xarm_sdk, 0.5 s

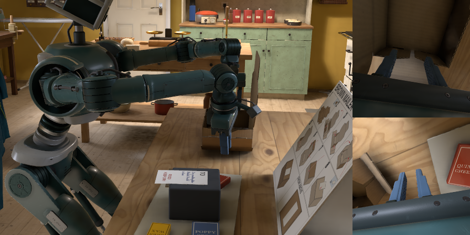R 546 -270 72, 4 28 -96, -12 -95 -29, 20. L 520 128 81, 4 -13 -99, -100 -3 -3, 56. Base. Camera 645 -1493 500, -18 94 -27, 98 19 1
right.set_servo_cartesian([546.4, -269.5, 71.8, -163.4, -0.2, -7.4])
right.set_gripper_position(158)
left.set_servo_cartesian([520.3, 127.7, 80.7, -178.1, -7.5, -88.7])
left.set_gripper_position(435)
base.move(0.0, 0.0, 0.0)

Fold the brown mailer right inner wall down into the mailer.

right.set_servo_cartesian([542.8, -219.6, 73.4, -147.2, -0.2, -6.3])
right.set_gripper_position(388)
left.set_servo_cartesian([520.3, 127.9, 71.7, -178.8, -7.4, -88.7])
left.set_gripper_position(441)
base.move(0.0, -0.1, 0.0)
